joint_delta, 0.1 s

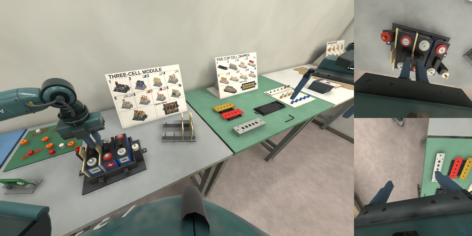R joints 121 63 -101 89 -76 107 -108, 451 -387 297, -1 -1 -100, 71 70 -1, 110. L joints 107 80 -106 125 -87 89 75, 348 331 140, -1 0 -100, 50 -87 0, 14. Torso joints 412. Base. Camera 113 9 498, 75 8 -66, 10 -99 0

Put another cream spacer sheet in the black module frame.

R499499499498500499498500 L532413489465537495521508
